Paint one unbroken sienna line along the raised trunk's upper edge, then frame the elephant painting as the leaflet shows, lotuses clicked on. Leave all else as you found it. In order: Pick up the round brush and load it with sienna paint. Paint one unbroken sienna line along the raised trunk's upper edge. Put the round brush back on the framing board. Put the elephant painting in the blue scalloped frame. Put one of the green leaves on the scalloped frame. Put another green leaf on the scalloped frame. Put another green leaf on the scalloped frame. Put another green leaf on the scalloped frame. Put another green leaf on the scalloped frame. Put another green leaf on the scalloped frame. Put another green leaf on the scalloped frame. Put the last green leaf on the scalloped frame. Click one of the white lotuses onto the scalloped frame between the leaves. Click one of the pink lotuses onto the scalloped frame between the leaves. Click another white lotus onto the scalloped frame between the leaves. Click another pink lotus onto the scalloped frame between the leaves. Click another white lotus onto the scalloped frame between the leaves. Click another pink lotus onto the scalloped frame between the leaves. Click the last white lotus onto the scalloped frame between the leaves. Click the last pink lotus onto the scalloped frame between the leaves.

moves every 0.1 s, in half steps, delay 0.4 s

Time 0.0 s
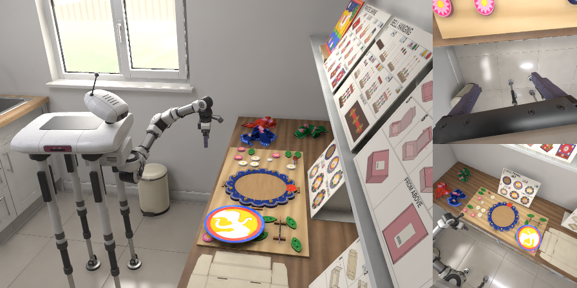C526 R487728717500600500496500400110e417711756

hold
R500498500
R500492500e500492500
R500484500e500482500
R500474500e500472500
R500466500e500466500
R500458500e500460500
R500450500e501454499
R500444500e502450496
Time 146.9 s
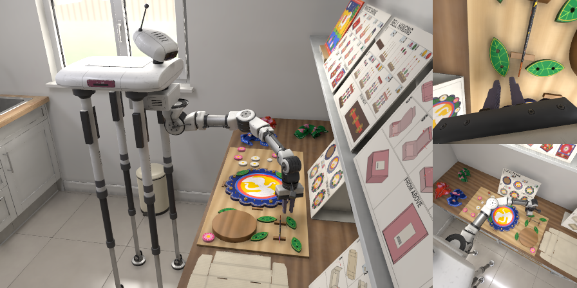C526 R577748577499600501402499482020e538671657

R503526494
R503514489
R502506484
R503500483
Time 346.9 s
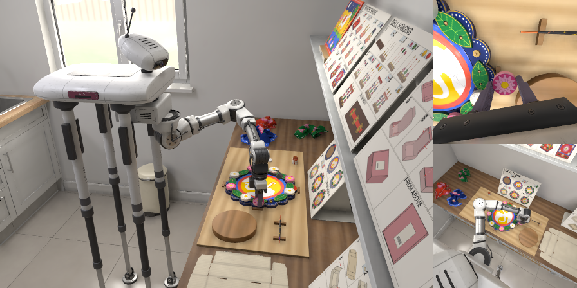C526 R551742592499600501507501400048e525664677

hold
R501500501
hold
hold
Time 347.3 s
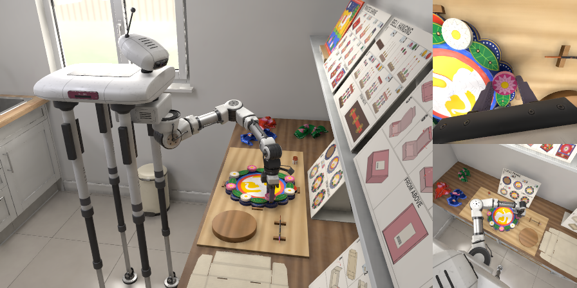C526 R562745601499600501507501400048e523667681

hold
hold
hold
hold
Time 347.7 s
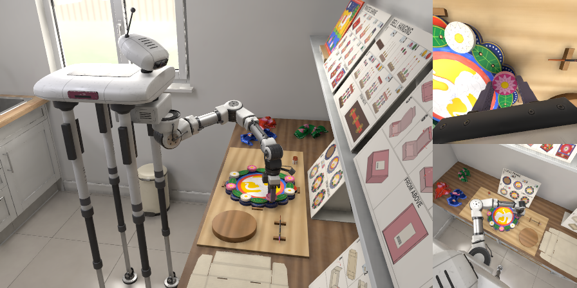C526 R563745601500600501507501400048e523667681

hold
hold
hold
hold
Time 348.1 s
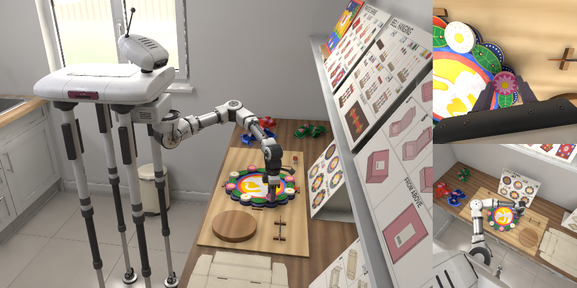C526 R563745601500600501507501400048e523667681

hold
hold
hold
hold
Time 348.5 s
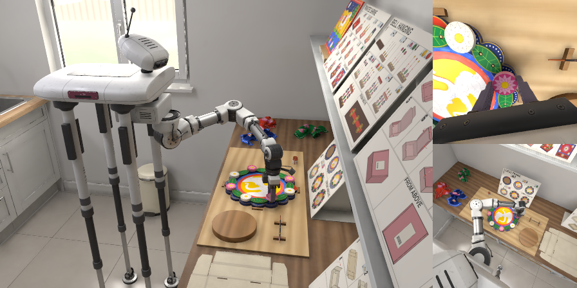C526 R563745601500600501507501400048e523667681

hold
hold
hold
R500508500
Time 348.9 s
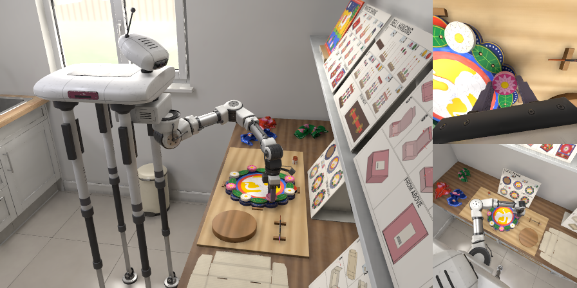C526 R563745601500600501507501400048e523667681

R499516499499500499500
R499518499
R500516500
R500516500
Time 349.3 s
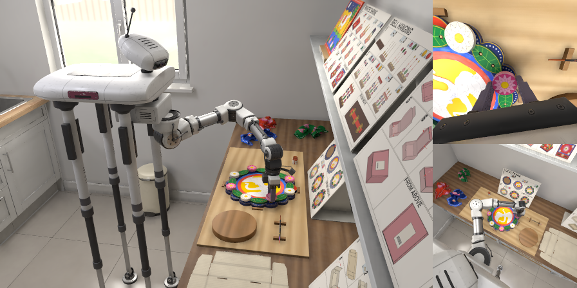C526 R563745601500600501507501400048e523667681

R500516500
R500520500
R500524500
R500524500
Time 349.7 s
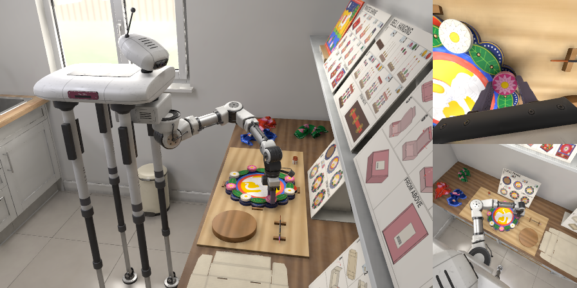C526 R562748601500600500507500400048e524669681

hold
R500522500
hold
hold
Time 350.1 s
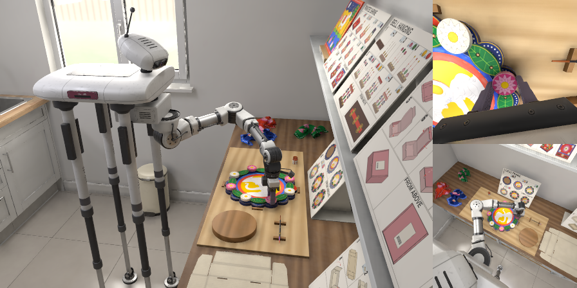C526 R562749601501600500507500400048e524670681

hold
hold
hold
R500508500e502496496
